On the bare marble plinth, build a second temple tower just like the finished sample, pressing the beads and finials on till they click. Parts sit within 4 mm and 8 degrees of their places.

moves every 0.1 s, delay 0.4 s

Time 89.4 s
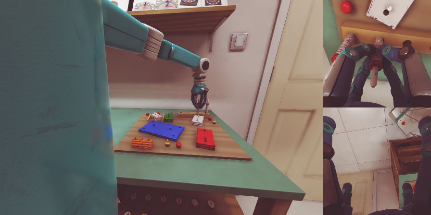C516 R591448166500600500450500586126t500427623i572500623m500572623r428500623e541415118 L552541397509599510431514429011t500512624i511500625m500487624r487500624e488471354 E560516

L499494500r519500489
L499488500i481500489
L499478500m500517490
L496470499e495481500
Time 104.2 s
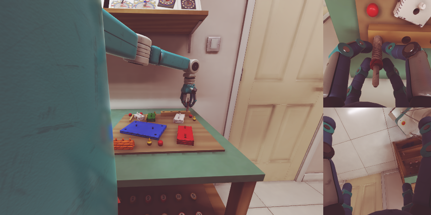C516 R591447166500600500450500586126t500427623i572500623m500572623r428500623e541415118 L538541405503599513434512426019t500516623i517500623m500484624r483500623e478477357 E560516

Lt500500499i499500499m500502499r506500500
Lt500494497i491500495m500510495r507500496
Lt500489494i484500491m500517490r514500491
Lt500489494
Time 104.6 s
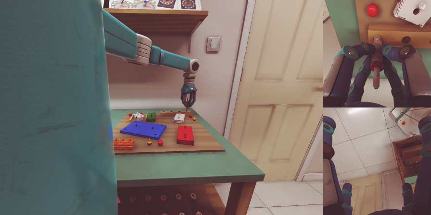C516 R591447166500600500450500586126t500427623i572500623m500572623r428500623e541415118 L539540405503599513434512426011t500512624i512500624m500488625r487500624e478477357 E560516

hold
hold
L499497499
L499494499
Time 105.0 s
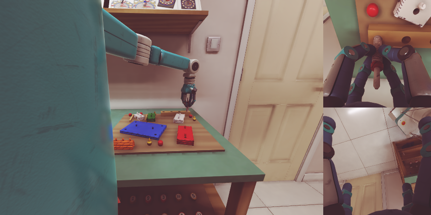C516 R591447166500600500450500586126t500427623i572500623m500572623r428500623e541415118 L538541405503599513434512426009t500512623i511500623m500490624r489500623e478477357 E560516

L500488500
L500479500
L497472500
L484469498500498500500
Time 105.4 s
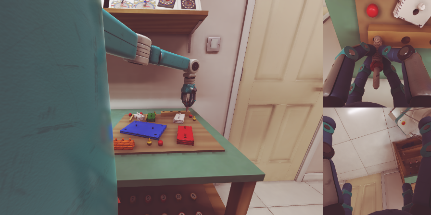C516 R591447166500600500450500586126t500427623i572500623m500572623r428500623e541415118 L538540405503599513434512426008t500511623i511500623m500490624r489500623e478476357 E560516

L469472497499496500500
L456482496499495499500
L448494495499494499500
L445500495498493500500e448486497
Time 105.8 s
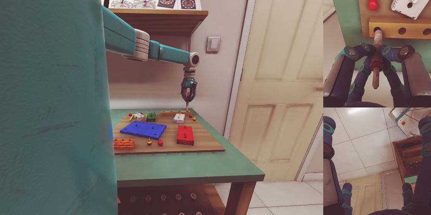C516 R591447166500600500450500586126t500427623i572500623m500572623r428500623e541415118 L536530404502599514435512425008t500511623i511500623m500490624r489500623e474472358 E560516

L446501495498493500500
L447501495498494500500
L446501495498494500500
L446500496498494499500
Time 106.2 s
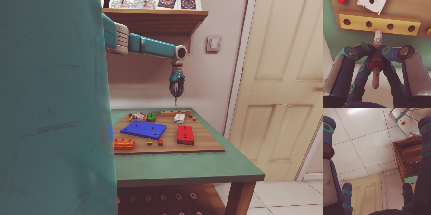C516 R591447166500600500450500586126t500427623i572500623m500572623r428500623e541415118 L515526403502599512442511419008t500511623i511500623m500490624r489500623e453466359 E560516

L446500495499494499500
L446500495499494500500
L446500495498493500500
L446501496498493500500
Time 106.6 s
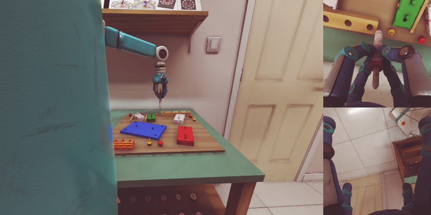C516 R591448166500600500450500586126t500427623i572500623m500572623r428500623e541415117 L492527401502599511450510414008t500511623i511500623m500490624r489500623e434460354 E560516

L447501496498494500500
L447501495498494500500
L446500495498493500500e479489478
L446500495499493500500
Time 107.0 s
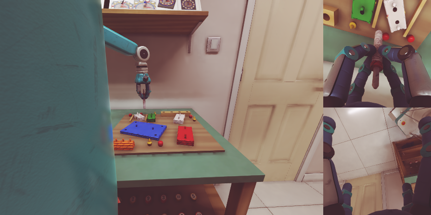C516 R591448166500600500450500586126t500427623i572500623m500572623r428500623e541415117 L472527399502600509457509410008t500511623i511500623m500490624r489500623e423454347 E560516

L447500495499494500500
L447500495498494500500
L447500496498494500500
L447501496499494500500
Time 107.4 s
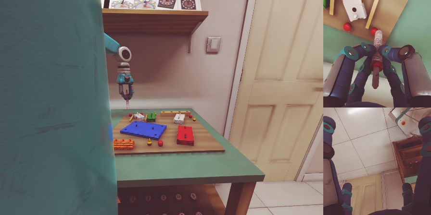C516 R591447166500600500450500586126t500427623i572500623m500572623r428500623e541415118 L446527397501600507467507406008t500511623i511500623m500490624r489500623e411447336 E560516

L447501496499494500500
L447500495499493500500
L447500495499493500500
L446500496498494500500
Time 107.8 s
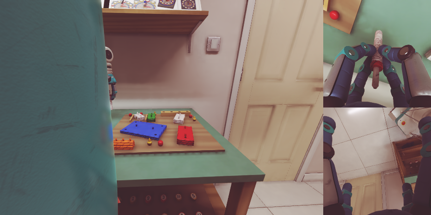C516 R591447166500600500450500586126t500427623i572500623m500572623r428500623e541415118 L423528395500600505476505403008t500511623i511500623m500490624r489500623e406443329 E560516

L447501496498494501500
L450502496499494501500
L455504496499495500500i485501492m501516491r512501493e494513503
L469510498499496500500i485501492m501516491r512501493
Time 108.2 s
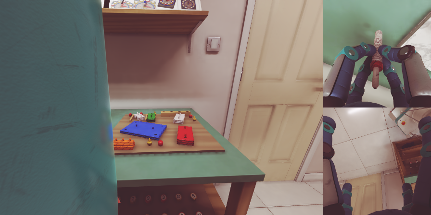C516 R591447166500600500450500586126t500427623i572500623m500572623r428500623e541415118 L400528393500600503485503401008t500511623i511500623m500490624r489500623e403444326 E560516

L485514500i485501492m501516491r512501493
L495510500i485501492m501516491r512501493
Li485501492m501516491r512501493
Li485501492m501516490r512501493
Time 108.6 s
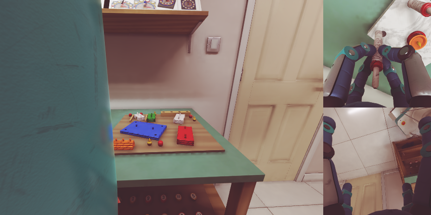C516 R591448166500600500450500586126t500427623i572500623m500572623r428500623e542415118 L381531391500600501493501400008t500511623i511500623m500490624r489500623e402449327 E559516

Li485501492m501516490r512501493
L500500499501500501500i485501492m501516491r512501493
L501502498506500502500i485501492m502516491r512501493
L502503496511499504500i485501492m502516491r512501493
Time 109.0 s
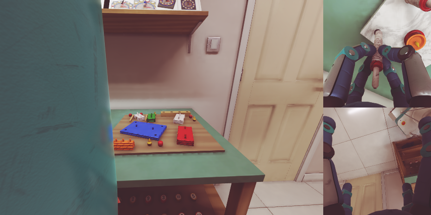C516 R591448166500600500450500586126t500427623i572500623m500572623r428500623e541415118 L380534391500600501493501400008t500511623i511500623m500490624r489500623e402451328 E560516

L502501497508500503500i485501492m502516491r512501493
L501499499503500501500i485501492m502516491r512501494
Li485501492m502516491r512501494
Li485501492m502516491r512501494
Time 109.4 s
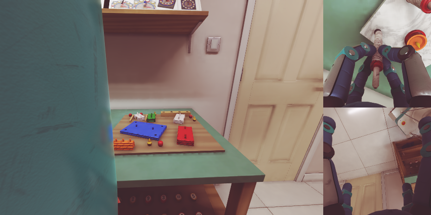C516 R591448166500600500450500586126t500427623i572500623m500572623r428500623e541415117 L380535391497600507493507400008t500512623i511500623m500490623r489500622e401449326 E560516

L500499500i485501492m502516491r512501493
L500501501499500499500i485501492m502516491r512501493
L500503502i485501492m502516491r512501493
L499504501499500499500i485501492m502516491r512501493
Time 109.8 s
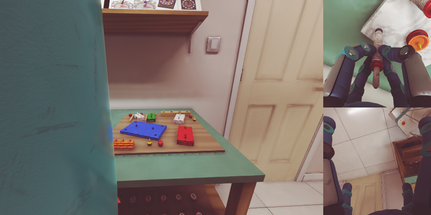C516 R591448166500600500450500586126t500427623i572500623m500572623r428500623e541415117 L381535390495599512493512401008t500512623i511500623m500490623r489500623e400447323 E560516

L499504500i485501492m502516491r512501494
L500504499i485501492m502516491r512501494
L500505500i485501492m502516491r512501494
L500505500i485501492m502515491r512501493
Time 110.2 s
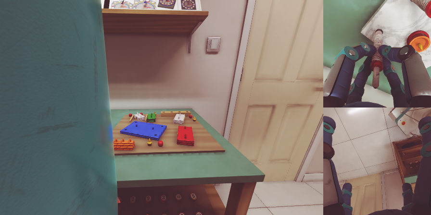C516 R591448166500600500450500586126t500427623i572500623m500572623r428500623e541415117 L380537391496599511494511401008t500512623i511500623m500490623r489500622e400448324 E560516

L500505500i485501492m502515491r512501493
L500504500i485501492m502515491r512501493
L500504500i485501492m502516491r512501494
L500505500i485501492m502516491r512501494
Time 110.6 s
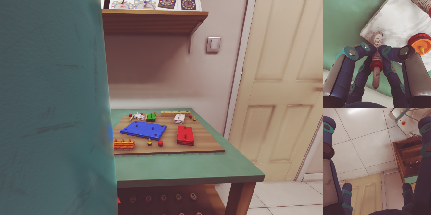C516 R591448166500600500450500586126t500427623i572500623m500572623r428500623e541415117 L380539391497599511494511401008t500512623i511500623m500490623r489500623e400450325 E560516

L500505500i485501492m502515492r512501494
L500499500t500489494i483501490m502518489r515501492
Lt500487493i481501488m502520488r517501490
Li481501488m502520487r517501490
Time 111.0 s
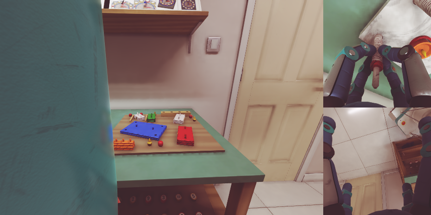C516 R591448166500600500450500586126t500427623i572500623m500572623r428500623e541415118 L380541391496599511494511401008t500511623i511500623m500490623r489500622e400450326 E560516

Li481501489m502520488r517501490
L500500500i481501489m502520488r517501490
Li481501489m502520488r517501490
Lt500488493i482501489m502519488r516501490
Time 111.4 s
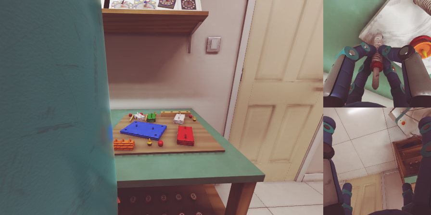C516 R591448166500600500450500586126t500427623i572500623m500572623r428500623e541415118 L380541391497599511494511401008t500511623i511500623m500490623r489500623e400450326 E560516

Lt500494497i491501495m501510495r508501496
L500499500t500501500i500500501m500500501r500500501
Lt500502500i501500500m500498500r498500500
Lt500503500i503500500m500497500r497500500
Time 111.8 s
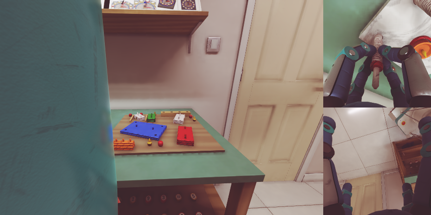C516 R591448166500600500450500586126t500427623i572500623m500572623r428500623e541415118 L380541391497599511494511401008t500511623i511500623m500490623r489500622e400450326 E560516

Lt500503500i503500499m500496499r496500499
L500499500t500508500i510500499m500490499r491500500
L500496500t500516500i517500499m500483499r484500500
L500492500t500522500i523500500m500477500r477500501
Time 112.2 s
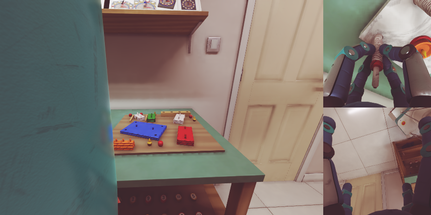C516 R591448166500600500450500586126t500427623i572500623m500572623r428500623e541415118 L380541391497599511494511401013t500514623i513500624m500488624r487500623e400450326 E560516

L500485500t500526500i527500500m500473500r473500500
L500476499t500527500i528500500m500471500r471500500
L506467497500501500500t500526500i529500500m500471500r470500500
L514459495t500527500i528500500m500473500r472500500
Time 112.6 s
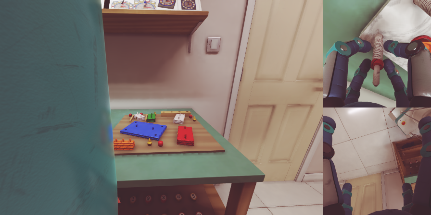C516 R591448166500600500450500586126t500427623i572500623m500572623r428500623e541415117 L381540391497599511494511401042t500529623i527500623m500474623r473500623e400450326 E560516

L526463491499502500500t500518499m500481499r481500499
L538476486498503500500t500509499
L546491484498504500500
L548500483498504499500
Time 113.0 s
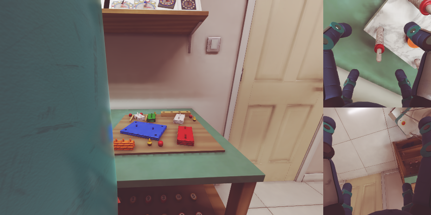C516 R591448166500600500450500586126t500427623i572500623m500572623r428500623e542415117 L384527390497599511493511401109t500562624i561500624m500440624r439500624e399443320 E560516

L548504483498504499500
L548506483498503500500
L549506483498503500500
L550506483499504499500
